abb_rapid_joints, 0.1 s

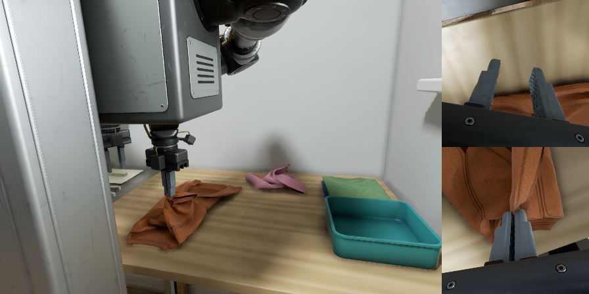R joints 83 -14 -115 115 -70 -16 52, 281 30 111, 0 1 -100, -24 -97 -1, 2. L joints 93 40 -122 131 -65 -17 61, 369 270 143, 0 0 -100, 91 -42 0, 36. Torso joints 845. Base. Camera -300 -298 388, 93 28 -24, 28 -96 -5
T_ROB_R: MoveAbsJ [83.4,-14.4,-115.3,114.6,-70.3,-15.7,51.6], vmax, fine, tool0;
T_ROB_R: g_MoveTo 2.1;
T_ROB_L: MoveAbsJ [92.6,39.6,-121.7,130.5,-65.1,-17.4,61.4], vmax, fine, tool0;
T_ROB_L: g_MoveTo 35.6;
Set_torso [844.9];
Set_base [0.0,0.0,0.0];

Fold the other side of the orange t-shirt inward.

T_ROB_R: MoveAbsJ [81.9,-16.0,-115.5,111.5,-70.3,-16.3,53.8], vmax, fine, tool0;
T_ROB_R: g_MoveTo 0.0;
